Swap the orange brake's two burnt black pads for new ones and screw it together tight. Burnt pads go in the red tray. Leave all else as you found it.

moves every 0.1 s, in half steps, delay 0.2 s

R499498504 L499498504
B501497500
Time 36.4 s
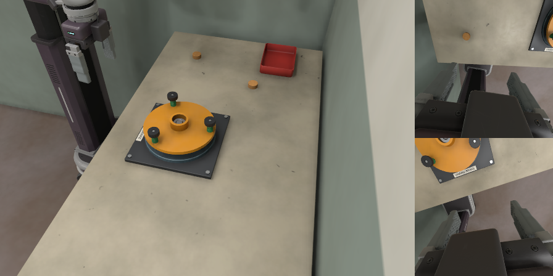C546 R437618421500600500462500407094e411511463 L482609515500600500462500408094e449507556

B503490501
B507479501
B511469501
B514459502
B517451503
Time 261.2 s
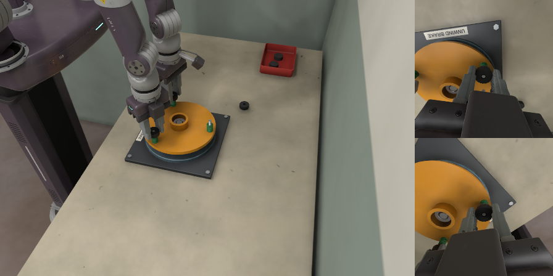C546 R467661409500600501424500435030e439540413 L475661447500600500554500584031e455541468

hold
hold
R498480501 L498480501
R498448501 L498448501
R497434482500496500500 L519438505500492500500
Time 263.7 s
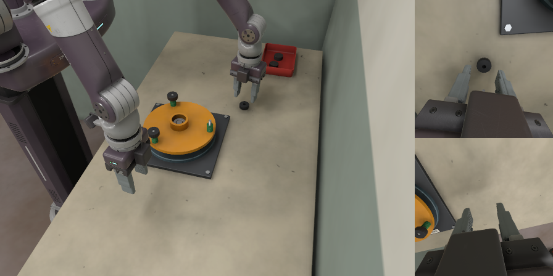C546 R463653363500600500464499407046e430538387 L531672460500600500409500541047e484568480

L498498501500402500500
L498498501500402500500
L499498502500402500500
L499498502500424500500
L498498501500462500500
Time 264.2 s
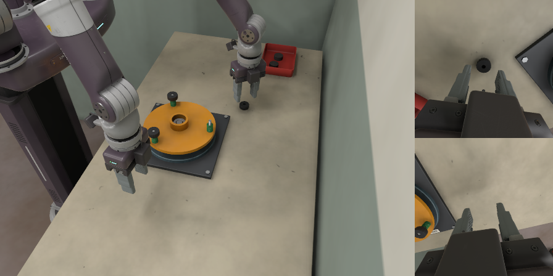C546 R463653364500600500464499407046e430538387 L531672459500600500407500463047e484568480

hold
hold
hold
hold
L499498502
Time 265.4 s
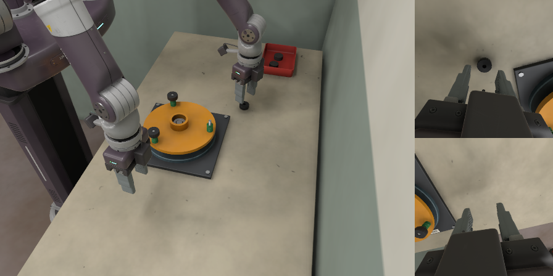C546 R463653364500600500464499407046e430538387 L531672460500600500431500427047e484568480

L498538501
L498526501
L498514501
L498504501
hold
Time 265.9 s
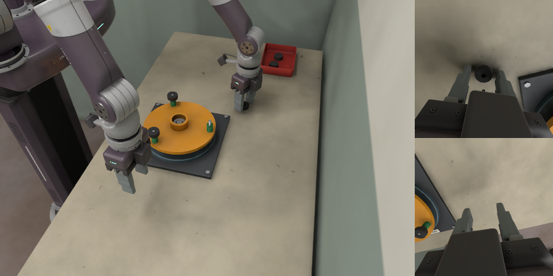C546 R463653363500600500464499407046e430538387 L531681460499600501431500427047e485576480

hold
L500498500500498500460
L499498502500498500460
L498498501500500500460
L498498501500500500490
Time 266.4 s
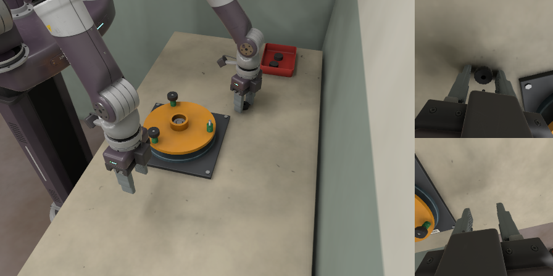C546 R463653363500600500464499407046e430538387 L531682459500600500432500427042e485577480

L498498501500500500490
L499498502498500499490
hold
L498498501500500500500
hold
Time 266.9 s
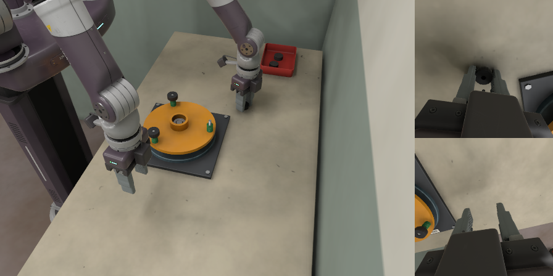C546 R463653363500600500464499407046e430538387 L531682460500600500432500427031e485577480

hold
hold
L498480501
L498460499500498500500
L492438492500486500500
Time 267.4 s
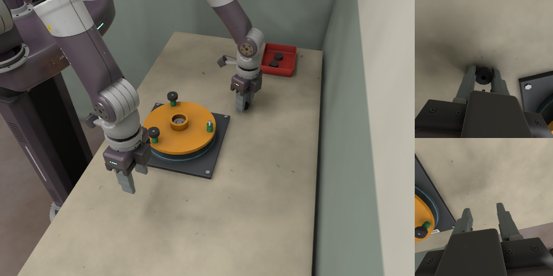C546 R463653363500600500464499407046e430538387 L531682460500600500432500427031e485577480

L483430481500474500500
L474428466500466500500
R498498501 L466436453500464500500
L459446445499464502500
L457454440499466502500
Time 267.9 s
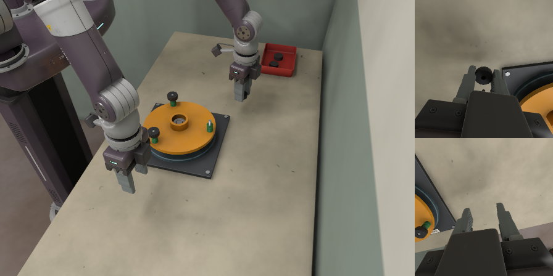C546 R462653364500600500464499407046e430538387 L527666454501600500447500415031e482564478

L455460438499466502500
L453464437500466500500
L451468436500464500500
L450474434499464502500
L453478433498466501500
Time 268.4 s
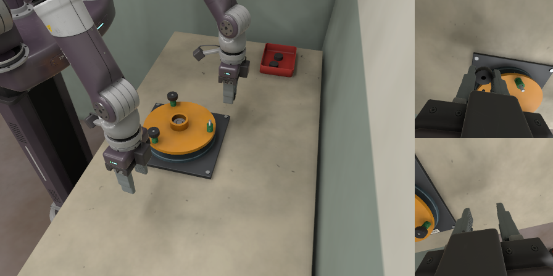C546 R463653364500600500464499407046e430538387 L516655438500600501476501403031e473554470

L452486434498466499500
L458500444500466500500
L466512457500468500500
L480518476498480501500
L493516494498492499500
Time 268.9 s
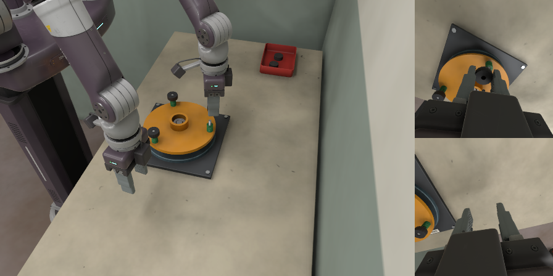C546 R462653363500600500464499407046e430538387 L504653422500600501508501400031e466553461

hold
L499502504
hold
hold
hold
L499502502
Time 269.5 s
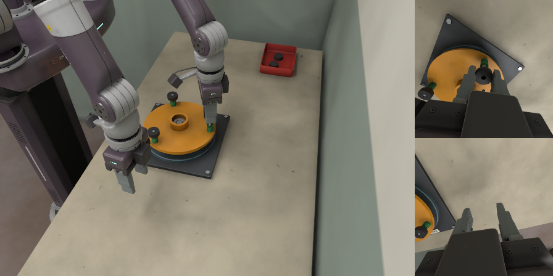C546 R462653363500600500464499407046e430538387 L503656419500600500514500401031e465555458

L499512502
L499518504
L497514503
hold
hold
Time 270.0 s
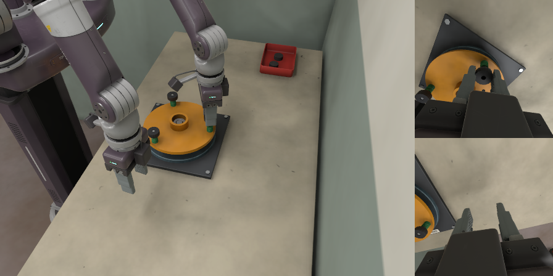C546 R462653363500600500464499407046e430538387 L503658419500600500514500401031e465557458

L498506501
L499512504
L499510504
L498504501499508502500
L497502503500542500500
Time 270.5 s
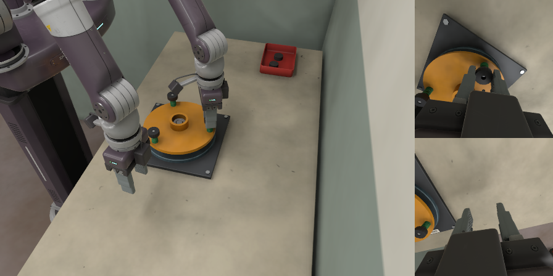C546 R462653363500600500464499407046e430538387 L503660419500600500514500401031e466559458

L497502503500582500500
L497502503500604500500
L497502503500608500500
L497502503500606500500
L498502501500606500500
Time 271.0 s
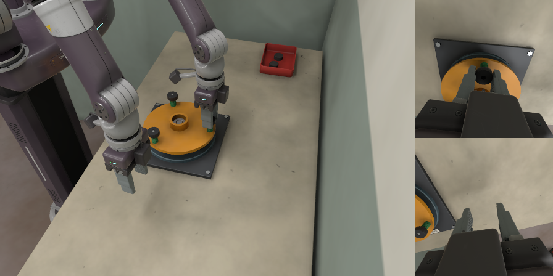C546 R462653363500600500464499407046e430538387 L503660419500600500466500406031e466559458

L498502501500606500500
L498502501500608500500
L498502501500608500500
L498502501500608500500
L498502501500608500500
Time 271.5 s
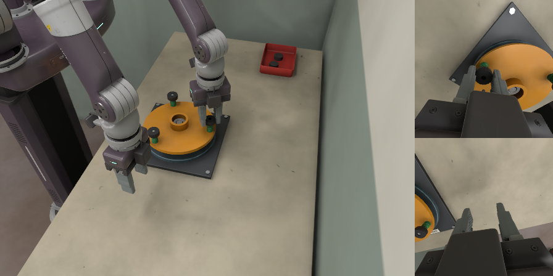C546 R462653364500600500464499407046e430538387 L503660419500600500401500483031e466559458

L498502501500608500500
L498502501500608500500
L497502503500608500500
L497502503500608500500
L497502503500606500500
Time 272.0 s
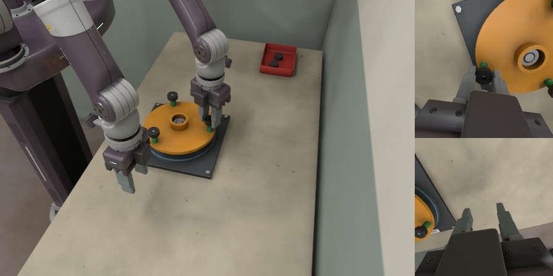C546 R462653364500600500464499407046e430538387 L503660419500600500430500571031e466559458

L497502503500606500500
L495502503500608500500
L495502503500608500500
L497500503500600500500
L497500503500564500500
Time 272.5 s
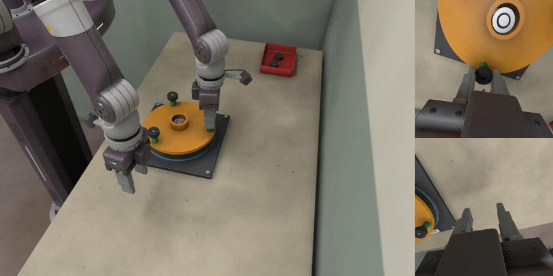C546 R463653363500600500464499407046e430538387 L503660419500600500519500598031e466559458

L497500503500526500500
hold
hold
L497500503500454500510
L497500503500408500500
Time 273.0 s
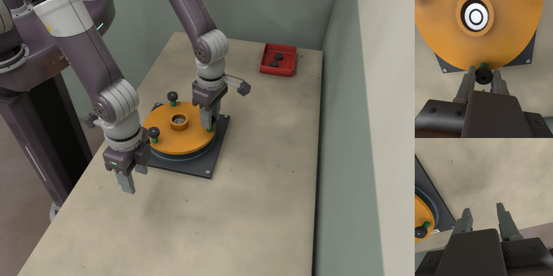C546 R462653363500600500464499407046e430538387 L503660419500600500554500584031e466559458

L497500503500384500500
L497500503500384500500
L497500503500382500500
L498498501500384500500
L499498502500386500500
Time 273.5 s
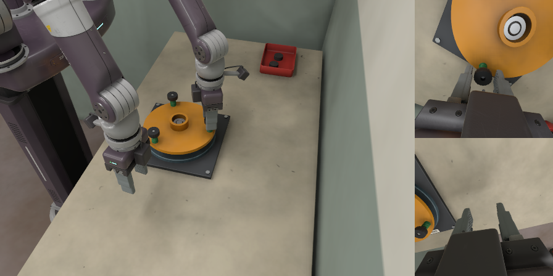C546 R462653363500600500464499407046e430538387 L503661420499600500484500599041e466559458

L499498502500384500500
L499498502500384500500
L499498502500384500500
L499498502500384500500
L497498503500386500500
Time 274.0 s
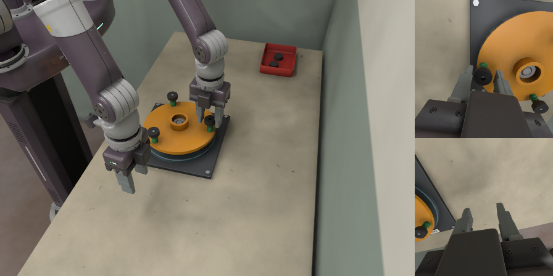C546 R462653363500600500464499407046e430538387 L503661419500600500403500525041e466559458

L497498503500384500500
L499498502500386500500
L499498502500384500500
L499498504500384500500
L497498503500384500500
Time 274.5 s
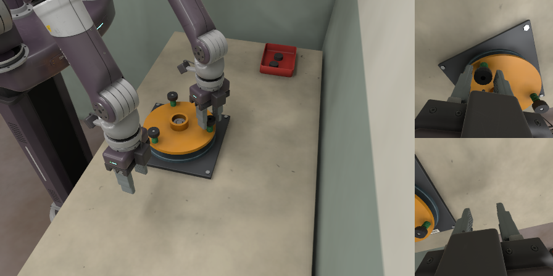C546 R462653363500600500464499407046e430538387 L503661419500600500429500430041e466559458

L499498502500384500500
L499498502498384499500
L499498502498384499500
L497498503500384500500
L497498503500384500500
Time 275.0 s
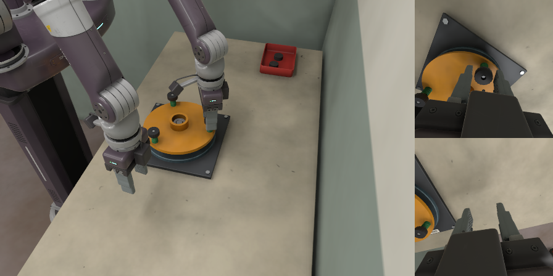C546 R462653363500600500464500407046e430538387 L503661419500600500525500403041e466559458

L499498502500386500500
L499498502500386500500
L499498502500384500500
L499498502498384499500
L499498504499384498500
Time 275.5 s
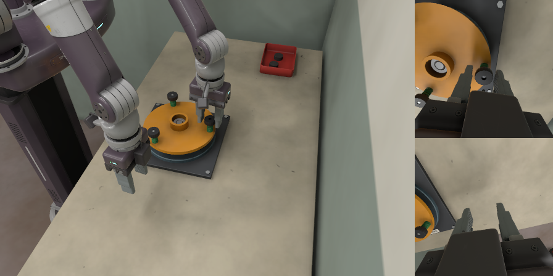C546 R462653363500600500464499407046e430538387 L503661419499600501596501473041e466559458

L497498503500392500500
L498498501500430500500
hold
hold
hold
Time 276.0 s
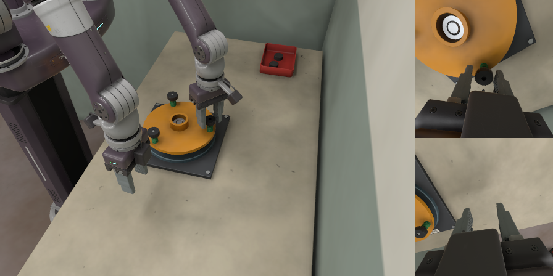C546 R462653363500600500464499407046e430538387 L503661419500600500586500551041e466559458

L499498504500546500460
L499498504500592500500
L497498503500614500500
L497498503500616500500
L497498503500616500500
